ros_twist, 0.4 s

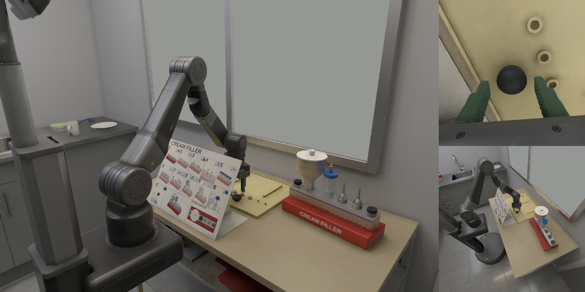R 568 22 54, 0 0 -100, 97 -23 0, 56. Base. Camera -298 -807 665, 65 70 -32, 73 -69 -2

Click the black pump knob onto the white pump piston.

twist: {linear: {x: 0.001, y: 0.000, z: -0.052}, angular: {x: 0.00, y: 0.00, z: 0.00}}
gripper: {position: 0.056}
cmd_vel: {linear: {x: 0.000, y: 0.000}, angular: {z: 0.000}}
